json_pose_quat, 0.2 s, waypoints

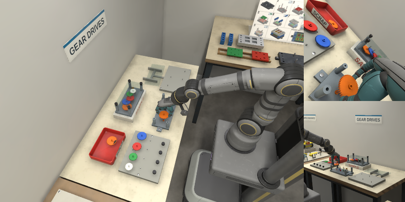R 440 47 65, 0 0 -100, 100 1 0, 25, tips 13 13 104, 13 65 105, 5 38 53. Base. Camera 317 586 791, 21 -62 -75, -95 -31 -1
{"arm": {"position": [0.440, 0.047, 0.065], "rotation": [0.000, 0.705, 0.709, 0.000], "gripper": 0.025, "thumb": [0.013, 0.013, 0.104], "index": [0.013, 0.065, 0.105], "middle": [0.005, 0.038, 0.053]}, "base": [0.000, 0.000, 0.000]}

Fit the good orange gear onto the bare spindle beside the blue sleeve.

{"arm": {"position": [0.441, 0.047, 0.063], "gripper": 0.010, "thumb": [0.014, 0.031, 0.101], "index": [0.015, 0.048, 0.102], "middle": [0.005, 0.037, 0.053]}}
